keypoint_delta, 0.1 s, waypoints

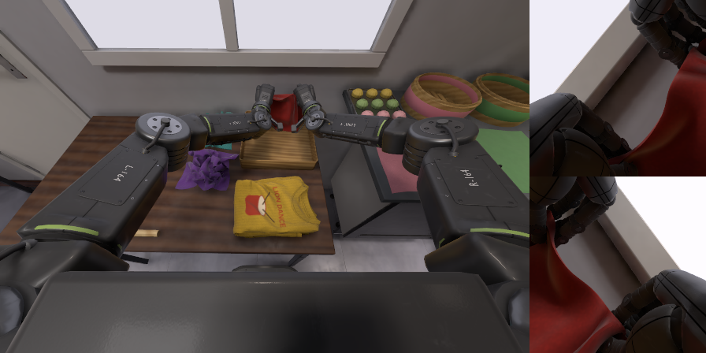R 130 421 632, 2 56 83, -37 -77 53, 0, tips 14 34 103, 19 45 105, 3 46 104, -10 41 102, -23 42 92. L 15 420 636, 1 56 83, -25 80 -54, 0, tips 14 -32 104, 18 -43 106, 4 -42 105, -11 -39 102, -23 -39 91. Base. Head 0 58. Camera 1338, 0 85 53, 100 0 0

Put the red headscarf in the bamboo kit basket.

R501504475501502499497495503t500513494i498490496m500497498r500500500l499501500 L501505474499497503499496503t501483493i498512495m500504498r500499500 B500499500 E500500
